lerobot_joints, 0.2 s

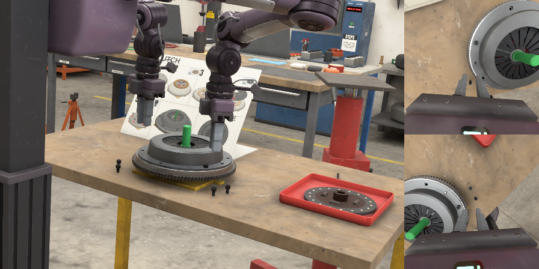R joints 79 65 -103 127 -74 -18 17, 327 -236 926, 0 0 -100, -72 -69 0, 20. L joints 104 10 -128 107 -53 4 -14, 390 31 927, 0 0 -100, -30 -95 0, 20. Torso joints 821. Base. Camera -868 -918 1296, 83 50 -24, 53 -84 9
{"right_j1.pos": 78.5, "right_j2.pos": 64.8, "right_j3.pos": -102.8, "right_j4.pos": 127.4, "right_j5.pos": -73.8, "right_j6.pos": -18.0, "right_j7.pos": 16.6, "right_grip.pos": 18, "left_j1.pos": 104.4, "left_j2.pos": 9.6, "left_j3.pos": -127.8, "left_j4.pos": 106.8, "left_j5.pos": -52.7, "left_j6.pos": 3.9, "left_j7.pos": -13.6, "left_grip.pos": 18, "t1.pos": 821.1, "forward.pos": 0.0, "left.pos": 0.0, "turn_left.pos": 0.0}

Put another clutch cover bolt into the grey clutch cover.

{"right_j1.pos": 77.3, "right_j2.pos": 66.8, "right_j3.pos": -103.5, "right_j4.pos": 127.4, "right_j5.pos": -72.5, "right_j6.pos": -19.3, "right_j7.pos": 33.6, "right_grip.pos": 19, "left_j1.pos": 105.7, "left_j2.pos": 10.1, "left_j3.pos": -129.8, "left_j4.pos": 112.6, "left_j5.pos": -50.7, "left_j6.pos": 1.1, "left_j7.pos": -22.2, "left_grip.pos": 18, "t1.pos": 824.3, "forward.pos": 0.0, "left.pos": 0.0, "turn_left.pos": 0.0}
